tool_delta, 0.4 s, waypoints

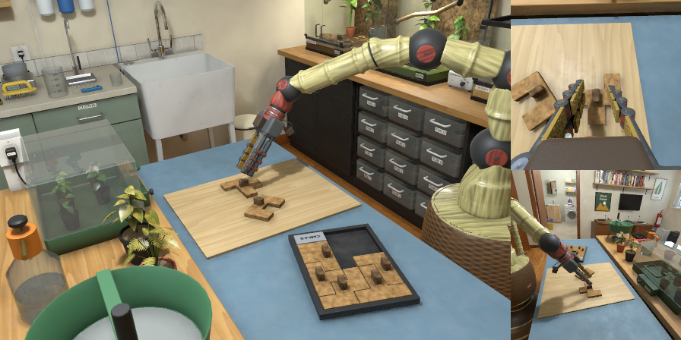R -73 651 1344, -54 79 -27, -46 -1 89, 40. Base. Camera 1524, -3 44 90, 100 6 0

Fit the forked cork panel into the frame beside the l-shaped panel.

R479498532500499501488 B500500500
